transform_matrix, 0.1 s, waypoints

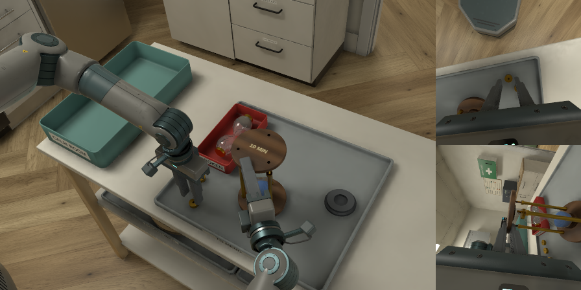R 611 166 212, 36 93 0, 0 0 -100, 10. L 503 278 55, 0 0 -100, -35 94 0, 36. Base. Camera 309 -376 1015, 27 60 -76, 84 -52 -11
right matrix: 0.931 -0.001 0.364 0.611 -0.364 -0.001 0.931 0.166 0.000 -1.000 -0.001 0.212; gripper: 0.010
left matrix: -0.937 -0.349 0.003 0.503 -0.349 0.937 -0.001 0.278 -0.002 -0.002 -1.000 0.055; gripper: 0.036
base: 0.000 0.000 0.000

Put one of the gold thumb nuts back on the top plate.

right matrix: 0.934 0.006 0.356 0.610 -0.356 -0.001 0.934 0.166 0.006 -1.000 0.001 0.212; gripper: 0.000
left matrix: -0.916 -0.401 0.000 0.503 -0.401 0.916 0.000 0.278 0.000 0.000 -1.000 0.050
